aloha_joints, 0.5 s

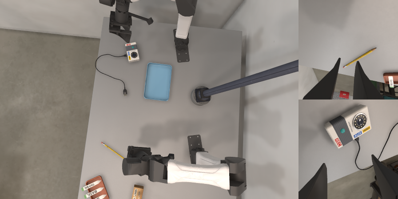R joints -19 5 104 64 65 -12, 347 -331 959, 24 36 -90, 5 92 38, 75. L joints 8 -11 117 50 82 -5, 337 242 966, 38 -19 -90, 28 96 -8, 26. Camera 306 118 1845, -3 -13 -99, -99 11 2
[0.140, -0.189, 2.035, 0.873, 1.437, -0.094, 0.35, -0.329, 0.089, 1.813, 1.114, 1.139, -0.206, 1.00]

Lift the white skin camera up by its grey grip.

[0.426, -0.183, 1.988, 0.838, 1.564, -0.199, 0.35, -0.368, 0.187, 1.776, 1.168, 1.120, 0.044, 1.00]
